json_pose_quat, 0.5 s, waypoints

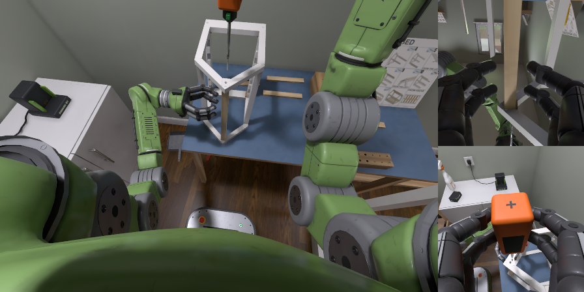R 486 36 616, 16 86 -48, 98 -18 1, 35, tips 19 -25 146, 18 25 145, -18 27 145, -18 -24 145. L 482 79 257, -1 -100 0, 100 -1 0, 38, tips 19 27 146, 18 -27 147, -18 -27 147, -18 27 146. Base. Camera 95 9 734, 43 6 -90, 13 -99 0
{"right": {"position": [0.486, 0.036, 0.616], "rotation": [0.324, -0.657, -0.553, -0.396], "gripper": 0.035, "thumb": [0.019, -0.025, 0.146], "index": [0.018, 0.025, 0.145], "middle": [-0.018, 0.027, 0.145], "ring": [-0.018, -0.024, 0.145]}, "left": {"position": [0.482, 0.079, 0.257], "rotation": [0.500, 0.501, 0.497, -0.502], "gripper": 0.038, "thumb": [0.019, 0.027, 0.146], "index": [0.018, -0.027, 0.147], "middle": [-0.018, -0.027, 0.147], "ring": [-0.018, 0.027, 0.146]}, "base": [0.000, 0.000, 0.000]}

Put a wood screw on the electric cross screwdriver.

{"right": {"position": [0.481, 0.037, 0.587], "rotation": [0.355, -0.613, -0.599, -0.372], "gripper": 0.020, "thumb": [0.018, 0.014, 0.123], "index": [0.016, -0.027, 0.110], "middle": [-0.020, -0.026, 0.109], "ring": [-0.020, 0.026, 0.113]}, "left": {"position": [0.482, 0.078, 0.257], "rotation": [0.502, 0.501, 0.499, -0.498], "thumb": [0.019, 0.026, 0.146], "index": [0.018, -0.027, 0.146], "middle": [-0.018, -0.027, 0.146]}, "base": [0.000, 0.001, 0.000]}
